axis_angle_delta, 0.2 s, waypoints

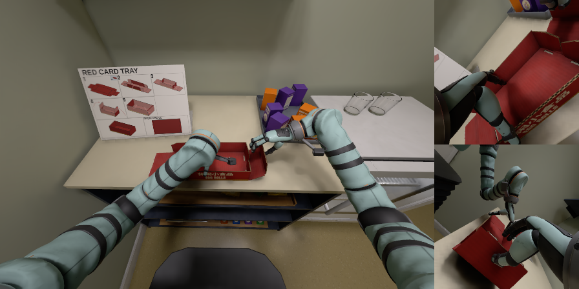R 460 -143 104, -1 41 -91, -2 91 41, 41, tips 13 11 105, 18 65 105, 3 65 105. L 447 31 51, -8 0 -100, -100 -3 8, 81, tips -5 18 97, 18 -90 104, 12 -134 79. Base. Head 1 42. Camera 146 0 505, 65 1 -76, 2 -100 0

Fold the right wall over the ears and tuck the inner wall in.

right position: -0.1 3.4 1.2; rotation: 0.98 0.16 0.10 0.4; gripper: 3.7; thumb: 0.0 0.4 0.0; index: 0.0 0.0 0.0; middle: 0.0 -0.1 0.0
left position: 0.0 0.0 -0.2; rotation: -0.35 0.34 -0.87 0.4; thumb: -0.1 -0.2 0.1; index: 0.0 -0.2 -0.1; middle: -0.5 -0.1 -0.1
base: 0.0 0.0 0.0
